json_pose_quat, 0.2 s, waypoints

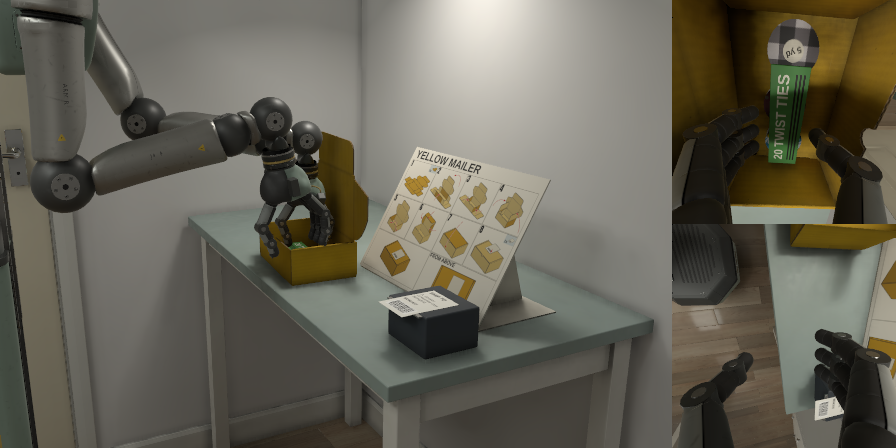R 443 -237 145, 18 0 -98, 98 8 18, 72, tips 0 -46 145, 23 43 147, 0 44 147, -23 44 147. L 554 43 61, -1 4 -100, -100 -1 1, 57, tips 0 38 145, 23 -37 147, 0 -37 147, -23 -37 147. Base. Camera 54 -1443 526, 35 90 -27, 93 -36 0
{"right": {"position": [0.443, -0.237, 0.145], "rotation": [0.066, 0.674, 0.733, 0.061], "gripper": 0.072, "thumb": [0.000, -0.046, 0.145], "index": [0.023, 0.043, 0.147], "middle": [0.000, 0.044, 0.147], "ring": [-0.023, 0.044, 0.147]}, "left": {"position": [0.554, 0.043, 0.061], "rotation": [0.013, -0.712, 0.702, 0.019], "gripper": 0.057, "thumb": [0.000, 0.038, 0.145], "index": [0.023, -0.037, 0.147], "middle": [0.000, -0.037, 0.147], "ring": [-0.023, -0.037, 0.147]}, "base": [0.000, 0.000, 0.000]}

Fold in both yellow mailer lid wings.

{"right": {"rotation": [0.063, 0.675, 0.732, 0.061], "gripper": 0.071, "thumb": [0.000, -0.045, 0.145], "index": [0.023, 0.044, 0.147], "middle": [0.000, 0.045, 0.147], "ring": [-0.023, 0.044, 0.146]}, "left": {"position": [0.551, 0.063, 0.125], "rotation": [0.040, -0.685, 0.727, 0.017], "gripper": 0.060, "thumb": [0.000, 0.040, 0.145], "index": [0.023, -0.038, 0.147], "middle": [0.000, -0.038, 0.147], "ring": [-0.023, -0.039, 0.147]}}
